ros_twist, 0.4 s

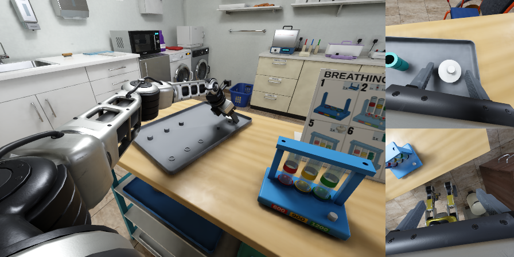R 360 -181 336, 0 0 -100, 1 -100 0, 110. L 689 417 31, 62 -15 -77, -23 -97 0, 68. Base. Head 46 32. Camera 103 64 379, 60 61 -53, 71 -70 0

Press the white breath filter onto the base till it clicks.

right_twist: {linear: {x: 0.000, y: 0.000, z: 0.000}, angular: {x: 0.00, y: 0.00, z: 0.00}}
right_gripper: {position: 0.110}
left_twist: {linear: {x: 0.000, y: -0.001, z: 0.001}, angular: {x: 0.01, y: -0.01, z: 0.00}}
left_gripper: {position: 0.033}
cmd_vel: {linear: {x: 0.000, y: 0.000}, angular: {z: 0.000}}
head: {pan: 0.00, tilt: 0.00}
